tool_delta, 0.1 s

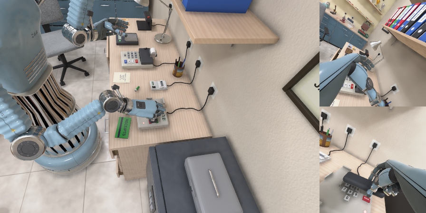R 35 664 463, 7 98 18, 99 -10 12, 35, tips 16 64 127, 26 116 127, 7 116 127, -10 63 59, -22 62 51. L -124 428 782, 97 23 6, 9 -16 -98, 108, tips 16 -23 126, 25 -155 127, 7 -155 127, -11 -156 122, -28 -156 103. Camera 759, 9 79 61, 99 -11 0

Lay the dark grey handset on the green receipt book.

R489463494487491503485t501514498i499489498m500489498r500502499l501500500 L500500500
